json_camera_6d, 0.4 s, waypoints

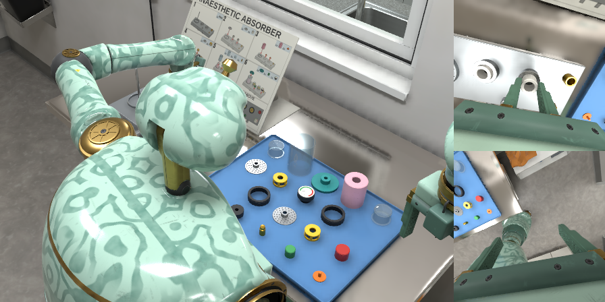R 311 154 785, 0 76 66, 55 55 -63, 110. L -118 -101 1504, 0 75 66, 70 47 -54, 31. Base. Camera 993, 0 -75 -66
{"right": {"position": [0.311, 0.154, 0.785], "rotation": [0.838, -0.359, 0.411, 0.545, 0.548, -0.634], "gripper": 0.110}, "left": {"position": [-0.118, -0.101, 1.504], "rotation": [0.715, -0.461, 0.526, 0.699, 0.467, -0.541], "gripper": 0.031}, "base": [0.000, 0.000, 0.000]}

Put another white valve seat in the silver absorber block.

{"right": {"position": [0.311, 0.154, 0.785], "rotation": [0.838, -0.359, 0.411, 0.545, 0.548, -0.634], "gripper": 0.110}, "left": {"position": [-0.118, -0.093, 1.511], "rotation": [0.714, -0.462, 0.526, 0.700, 0.466, -0.541], "gripper": 0.019}, "base": [0.000, 0.000, 0.000]}
